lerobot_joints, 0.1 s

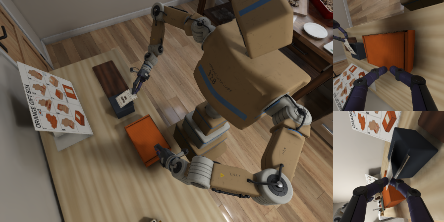R joints 66 78 -119 118 33 -2 -118, 432 -291 968, 79 55 -26, -22 -15 -97, 0, tips 0 -6 145, 0 4 146. L joints 96 28 -94 79 -55 23 60, 489 85 1018, 7 -61 -79, 2 79 -61, 4, tips 0 10 146, 0 -10 146. Torso joints 529. Base. Camera 593 248 1781, -29 -37 -88, -85 52 6
{"right_j1.pos": 65.9, "right_j2.pos": 78.1, "right_j3.pos": -119.5, "right_j4.pos": 118.0, "right_j5.pos": 32.8, "right_j6.pos": -1.7, "right_j7.pos": -117.8, "right_grip.pos": 0, "right_thumb_x.pos": 0.0, "right_thumb_y.pos": -6.4, "right_thumb_z.pos": 144.8, "right_index_x.pos": 0.0, "right_index_y.pos": 4.4, "right_index_z.pos": 145.6, "left_j1.pos": 95.6, "left_j2.pos": 28.4, "left_j3.pos": -93.6, "left_j4.pos": 79.5, "left_j5.pos": -55.1, "left_j6.pos": 22.5, "left_j7.pos": 59.5, "left_grip.pos": 3, "left_thumb_x.pos": 0.0, "left_thumb_y.pos": 10.4, "left_thumb_z.pos": 145.9, "left_index_x.pos": 0.0, "left_index_y.pos": -10.0, "left_index_z.pos": 146.5, "t1.pos": 529.3, "forward.pos": 0.0, "left.pos": 0.0, "turn_left.pos": 0.0}

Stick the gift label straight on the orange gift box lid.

{"right_j1.pos": 68.4, "right_j2.pos": 78.8, "right_j3.pos": -117.2, "right_j4.pos": 125.6, "right_j5.pos": 28.7, "right_j6.pos": -8.4, "right_j7.pos": -119.0, "right_grip.pos": 0, "right_thumb_x.pos": 0.0, "right_thumb_y.pos": 12.3, "right_thumb_z.pos": 134.1, "right_index_x.pos": 0.0, "right_index_y.pos": -23.8, "right_index_z.pos": 127.9, "left_j1.pos": 95.6, "left_j2.pos": 28.3, "left_j3.pos": -93.6, "left_j4.pos": 79.3, "left_j5.pos": -55.0, "left_j6.pos": 22.6, "left_j7.pos": 59.4, "left_grip.pos": 3, "left_thumb_x.pos": 0.0, "left_thumb_y.pos": 9.9, "left_thumb_z.pos": 146.0, "left_index_x.pos": 0.0, "left_index_y.pos": -9.8, "left_index_z.pos": 146.0, "t1.pos": 529.3, "forward.pos": 0.2, "left.pos": -0.2, "turn_left.pos": 0.0}
